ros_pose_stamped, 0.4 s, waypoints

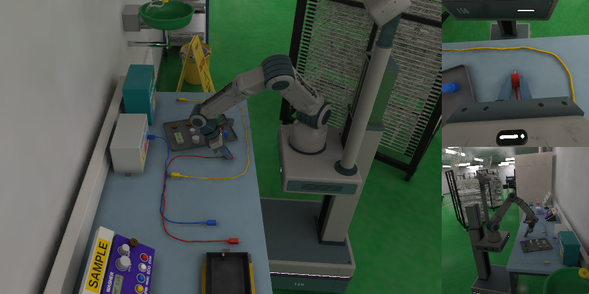R 391 112 18, -49 -6 -87, -12 99 0, 16. Base. Camera 386 1335 1052, 2 -78 -63, -100 -5 3
pose: {position: {x: 0.3909, y: 0.1117, z: 0.0184}, orientation: {x: 0.057, y: -0.965, z: 0.016, w: 0.257}}
gripper: {position: 0.0158}
base: {forward: 0.0000, left: 0.0000, turn_left: 0.000}

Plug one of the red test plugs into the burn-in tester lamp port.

pose: {position: {x: 0.3990, y: 0.1113, z: 0.0451}, orientation: {x: 0.139, y: -0.956, z: 0.039, w: 0.255}}
gripper: {position: 0.0000}
base: {forward: 0.0002, left: 0.0000, turn_left: 0.000}
